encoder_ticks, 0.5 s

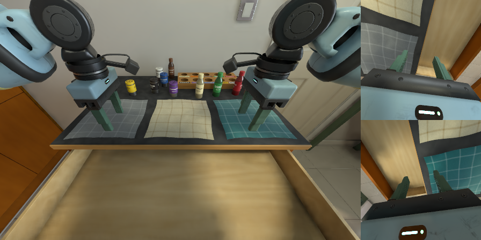R joints 141 41 -82 104 107 -104 -24, 491 -189 966, -1 1 -100, 100 0 -1, 63. L joints 140 41 -82 104 106 -104 -24, 494 190 964, 0 0 -100, -100 0 0, 65. Torso joints 279. Base. Head 0 42. Camera 235 0 1186, 74 0 -67, 0 -100 0
3647,2514,1110,3229,3263,865,1773,63,3643,2512,1110,3228,3251,862,1770,65,279,0,0,2048,2050,2526

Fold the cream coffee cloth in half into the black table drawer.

3612,2429,1093,3109,3210,886,1732,63,3609,2422,1094,3102,3197,883,1718,62,279,0,0,2048,2050,2526
